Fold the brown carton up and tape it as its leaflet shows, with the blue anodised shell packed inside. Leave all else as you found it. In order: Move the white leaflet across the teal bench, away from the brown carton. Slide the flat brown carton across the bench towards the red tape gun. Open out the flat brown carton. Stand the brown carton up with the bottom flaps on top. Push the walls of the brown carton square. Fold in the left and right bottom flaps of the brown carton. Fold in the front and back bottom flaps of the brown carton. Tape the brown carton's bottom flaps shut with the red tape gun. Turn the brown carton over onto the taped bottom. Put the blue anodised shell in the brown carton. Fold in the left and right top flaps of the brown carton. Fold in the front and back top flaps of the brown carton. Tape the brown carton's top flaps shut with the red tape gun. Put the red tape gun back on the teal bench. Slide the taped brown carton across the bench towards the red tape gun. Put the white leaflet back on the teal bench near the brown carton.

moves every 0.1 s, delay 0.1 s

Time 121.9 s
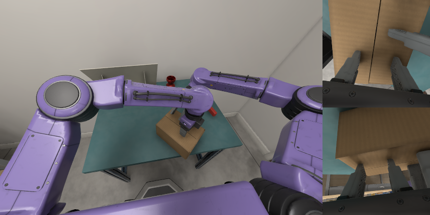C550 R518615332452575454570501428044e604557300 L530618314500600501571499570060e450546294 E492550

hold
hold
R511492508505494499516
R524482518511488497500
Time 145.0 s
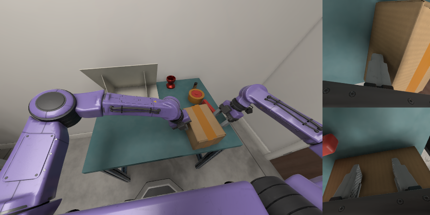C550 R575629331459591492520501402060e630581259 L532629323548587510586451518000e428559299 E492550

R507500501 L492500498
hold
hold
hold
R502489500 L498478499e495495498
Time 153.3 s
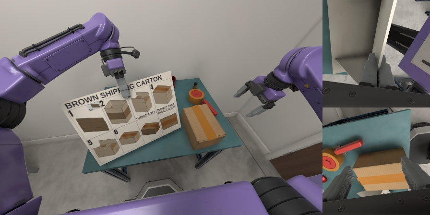C550 R590592330482598511514514402094e631579257 L466576328518587455534451420007e407545287 E492550

L515532499499513500500
L507530499
L502520499
L500509499
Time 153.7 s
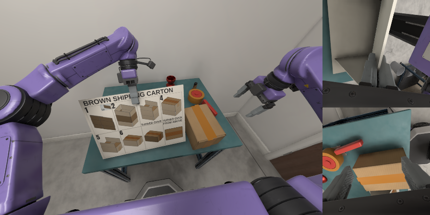C550 R590592330482598511514514402094e631579257 L473586328509587452516451414007e412552293 E492550

L500502500
L500502500501499499540
L500502500501500499540
L500501500501500499532
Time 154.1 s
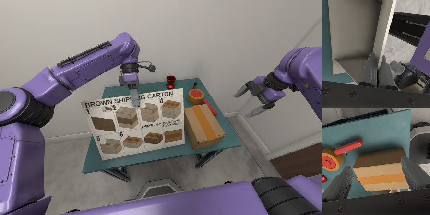C550 R590592330482598511514514402094e631579257 L473588328509587451517450415018e412553293 E492550

hold
hold
L500500500
hold
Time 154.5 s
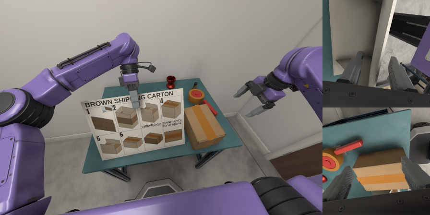C550 R590592330482598511514514402094e631579257 L473588327509587452516451414050e411554293 E492550

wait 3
L498483509
L496466518500500500540
L495453522502500501540
L495453516504500501540
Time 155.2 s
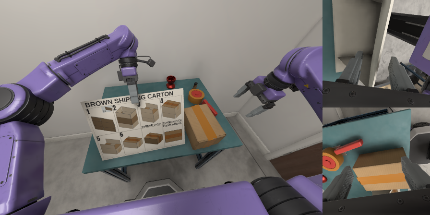C550 R590592330482598511514514402094e631579257 L472582331509587451516451415067e415550293 E492550

L495463495512500503512e496470483
L495474473519500504500
L495482457525500505500
L495484452527500505500
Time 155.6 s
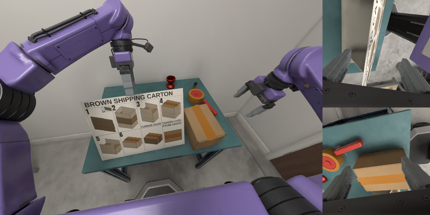C550 R590592330482598511514514402094e630579257 L470569328506593465518464408094e415539288 E492550

L496485451527500505500
L497486454525500505500
L498491468517500503500
L498495483
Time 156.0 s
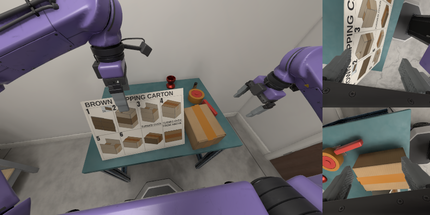C550 R590592330482598511514514402094e631579257 L469564312500600496519496402094e400536277 E492550

hold
hold
hold
L500500500500500500500
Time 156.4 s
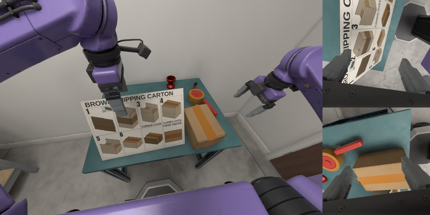C550 R590592330482598511514514402094e631579257 L469564310500600500519500402094e397535274 E492550

hold
hold
hold
hold
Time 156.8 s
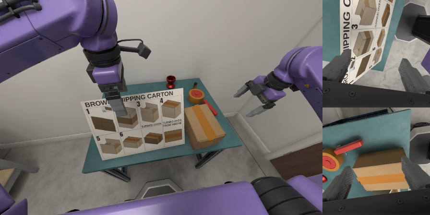C550 R590592330482598511514514402094e631579257 L469564310500600500519500402094e397535275 E492550

L500500499
hold
hold
hold
hold
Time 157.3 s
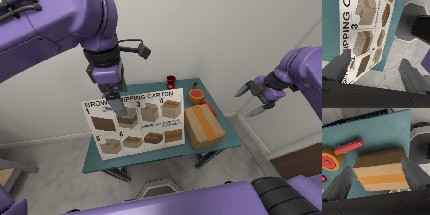C550 R590592330482598511514514402094e631579257 L469564310500600500519500402094e397535275 E492550

hold
hold
hold
hold
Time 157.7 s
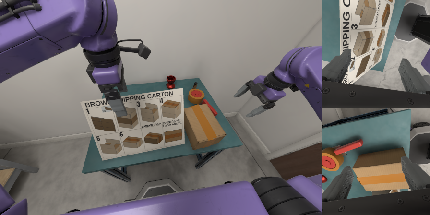C550 R590592330482598511514514402094e631579257 L469564310500600500519500402094e397535275 E492550

done
